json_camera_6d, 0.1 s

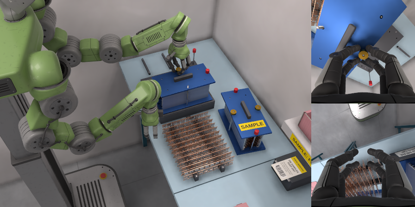R -19 119 1432, 3 66 75, -2 -75 66, 21, tips 18 -18 147, 18 18 146, -18 18 146, -18 -18 147. L 106 -161 1556, 3 65 76, -80 -44 41, 11, tips 19 13 147, 18 -14 147, -18 -14 147, -18 14 147. Base. Camera 1278, -3 -65 -76
{"right": {"position": [-0.019, 0.119, 1.432], "rotation": [-0.999, 0.037, 0.007, -0.023, -0.752, 0.659], "gripper": 0.021, "thumb": [0.018, -0.018, 0.147], "index": [0.018, 0.018, 0.146], "middle": [-0.018, 0.018, 0.146], "ring": [-0.018, -0.018, 0.147]}, "left": {"position": [0.106, -0.161, 1.556], "rotation": [-0.598, 0.620, -0.509, -0.801, -0.436, 0.410], "gripper": 0.011, "thumb": [0.019, 0.013, 0.147], "index": [0.018, -0.014, 0.147], "middle": [-0.018, -0.014, 0.147], "ring": [-0.018, 0.014, 0.147]}, "base": [0.000, 0.000, 0.000]}

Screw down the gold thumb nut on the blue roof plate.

{"right": {"position": [-0.019, 0.119, 1.432], "rotation": [-0.999, 0.036, 0.007, -0.023, -0.751, 0.660], "gripper": 0.021, "thumb": [0.018, -0.019, 0.146], "index": [0.018, 0.019, 0.147], "middle": [-0.018, 0.019, 0.147], "ring": [-0.018, -0.019, 0.147]}, "left": {"position": [0.105, -0.161, 1.556], "rotation": [-0.586, 0.625, -0.516, -0.810, -0.427, 0.403], "gripper": 0.012, "thumb": [0.019, 0.014, 0.147], "index": [0.018, -0.014, 0.147], "middle": [-0.018, -0.014, 0.147], "ring": [-0.018, 0.014, 0.147]}, "base": [0.000, 0.000, 0.000]}
